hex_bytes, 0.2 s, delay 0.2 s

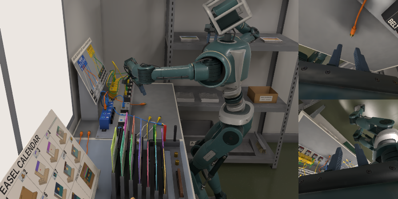R 413 457 1920, -15 96 -24, 89 3 -45, 32. L -26 711 1689, 36 92 16, -37 -2 93, 32. Base. Camera 807, 1 41 91, 100 -2 0

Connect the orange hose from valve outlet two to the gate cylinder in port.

800800800800800800B4682480483F8017DB7E3B63800800800
